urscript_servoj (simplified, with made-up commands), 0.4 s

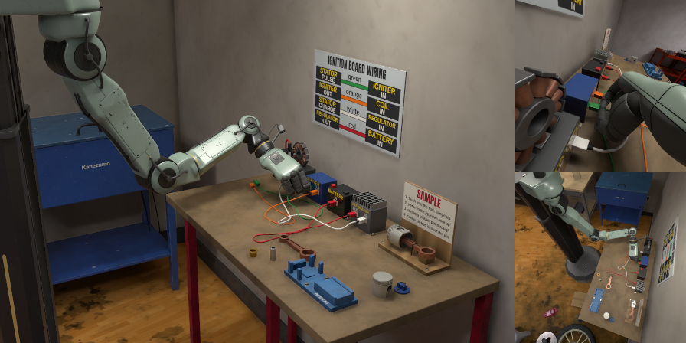R joints -32 25 82 -50 -94 104, 686 168 21, 43 -1 -90, 25 -96 14, 0, tips 21 49 127, 25 66 130, 8 53 79, -13 49 71. Torso joints 564. Base. Camera 217 -1505 734, 18 92 -35, 98 -19 0
servoj([-0.5527, 0.4277, 1.4324, -0.8686, -1.6423, 1.8155])
rq_move(255)
set_thumb([0.021, 0.049, 0.127])
set_index([0.025, 0.066, 0.130])
set_middle([0.008, 0.053, 0.079])
set_ring([-0.013, 0.049, 0.071])
set_torso([0.564])
set_base([0.000, 0.000, 0.0000])

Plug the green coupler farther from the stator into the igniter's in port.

servoj([-0.5493, 0.4183, 1.4515, -0.8636, -1.6363, 1.7981])
rq_move(250)
set_thumb([0.022, 0.041, 0.129])
set_index([0.024, 0.072, 0.131])
set_middle([0.008, 0.053, 0.084])
set_ring([-0.013, 0.048, 0.078])
set_base([0.001, 0.000, 0.0009])
